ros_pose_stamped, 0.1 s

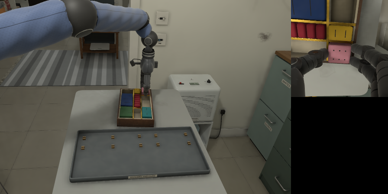R 938 187 64, -1 0 -100, 27 96 0, 43, tips 0 -34 176, 15 32 178, -15 32 178. Base. Camera 574 -820 677, 29 80 -53, 95 -31 6
pose: {position: {x: 0.9382, y: 0.1871, z: 0.0642}, orientation: {x: -0.136, y: -0.991, z: -0.001, w: 0.005}}
gripper: {position: 0.0433}
thumb: {thumb_x: 0.0000, thumb_y: -0.0336, thumb_z: 0.1763}
index: {index_x: 0.0152, index_y: 0.0323, index_z: 0.1780}
middle: {middle_x: -0.0152, middle_y: 0.0320, middle_z: 0.1779}
base: {forward: 0.0000, left: 0.0000, turn_left: 0.000}

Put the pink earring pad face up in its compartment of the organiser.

pose: {position: {x: 0.9376, y: 0.1867, z: 0.0641}, orientation: {x: -0.136, y: -0.991, z: -0.001, w: 0.004}}
gripper: {position: 0.0451}
thumb: {thumb_x: 0.0000, thumb_y: -0.0352, thumb_z: 0.1763}
index: {index_x: 0.0152, index_y: 0.0338, index_z: 0.1780}
middle: {middle_x: -0.0152, middle_y: 0.0336, middle_z: 0.1779}
